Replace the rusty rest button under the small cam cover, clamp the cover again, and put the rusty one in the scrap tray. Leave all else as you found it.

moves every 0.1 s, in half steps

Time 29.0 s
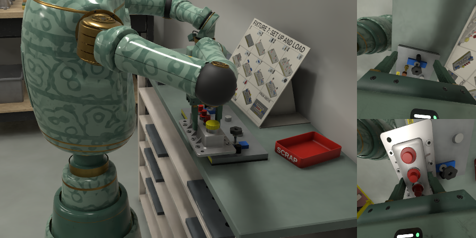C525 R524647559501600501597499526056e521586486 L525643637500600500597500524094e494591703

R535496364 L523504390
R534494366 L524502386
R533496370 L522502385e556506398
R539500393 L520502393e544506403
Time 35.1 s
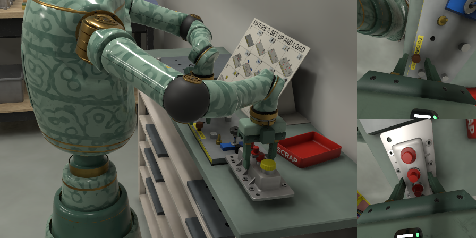C525 R556656524500600500597500526056e508588472 L521657591500600500597500524044e513600663

L498442508e508464507
L492438533
L483446578
L477462618
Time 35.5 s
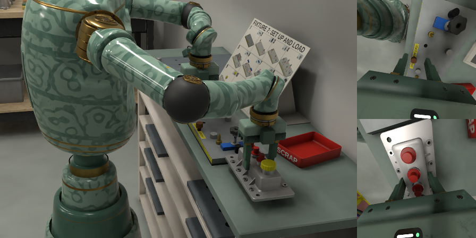C525 R557656524500600500597500526056e508588472 L519644603501600500597499524044e513591672

L472482640e445488634
L469496645e422504635
L467500649
L468500647
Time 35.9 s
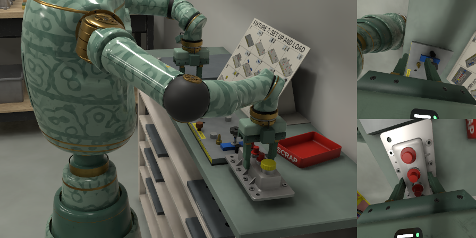C525 R557656524500600500597500526056e508587472 L513642635501600500597499524044e496590702

L467502649501500502500
L470500648499500502500
L469500650
L467500649
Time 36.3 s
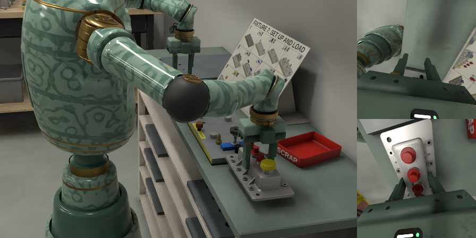C525 R556656524500600500597500526056e508587472 L507642667500600499597500524044e465586723

L470500648
L469500650
L471500646501500498500
L472500648
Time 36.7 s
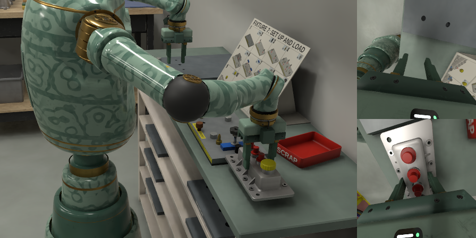C525 R556656524500600500597500526056e508587472 L500643700500600499597500524044e436577728

L471498646
L470498648
L472500646
L472500648e480496496
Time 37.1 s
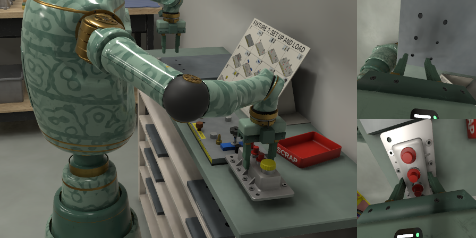C525 R556656524500600500597500526056e508587472 L494643732500600499597500523044e424571726

L470500648502500499500e492508500
L471500644502498499516
L474500641
L478500615
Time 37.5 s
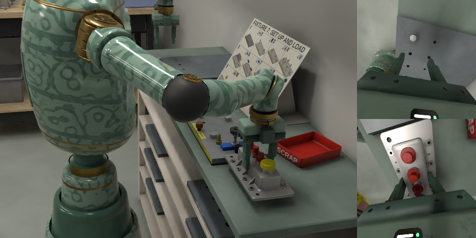C525 R556656524500600500597500526056e508587472 L487643763500600499597500525060e425573727

L487500569
L495500532
L500500508502502499500
hold
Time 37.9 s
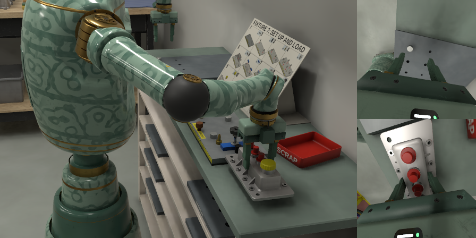C525 R556656524500600500597500526056e508587472 L486643770501600500597500524060e429575727

L500500500
hold
hold
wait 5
L491500495
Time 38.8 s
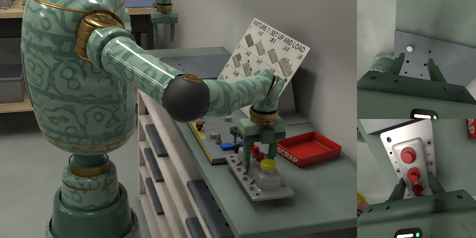C525 R556656524500600500597500526056e508587472 L486643770500600500597500524060e429575727

L484502491500500500481
L474514488
L472532487
L481552492
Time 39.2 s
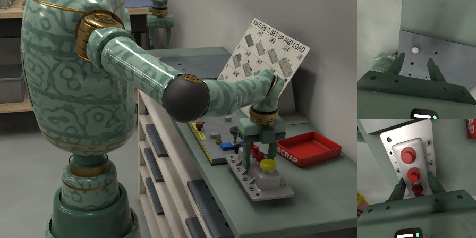C525 R556656524500600500597500526056e508587472 L482648767500600500597500524060e425573726

L492564500
L498564501499498502500
L498556501
L498540499502500501500
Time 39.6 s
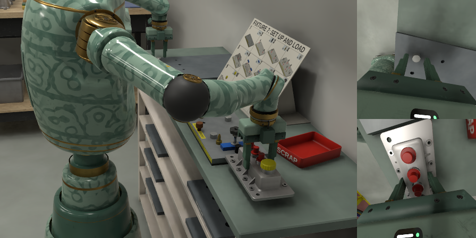C525 R557656524500600500597500526056e508587472 L481662767499600499597501524041e429576727

L498522499
L498508501
L498502499501500498460
L500500500
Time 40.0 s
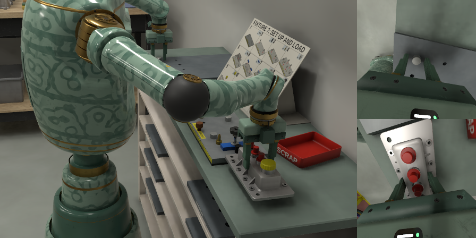C525 R556656524500600500597500526056e508587472 L481664767500600500597500524026e429576727

L499500502500500500500
hold
L498498499
L498492499
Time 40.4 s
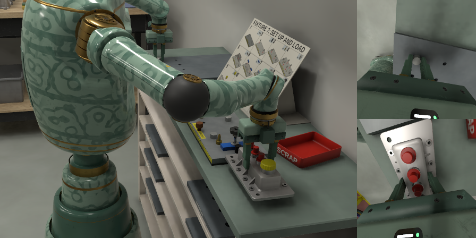C525 R556656524500600500597500526056e508587472 L481663767500600500597500524021e430576727

L500482500
L500470500
L499460496
L503454476
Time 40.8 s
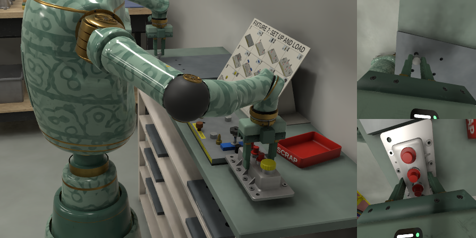C525 R556656524500600500597500526056e508587472 L481656766500600500597500524021e427575727

L511454449
L524456407
L534460373498500501500e473492494
L537472359
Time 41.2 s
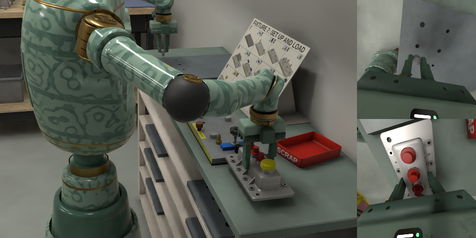C525 R556656524500600500597500526056e508587472 L488647744500600501597500524021e421571725

L538484355
L538496353
L539500351
L537500350498502501500
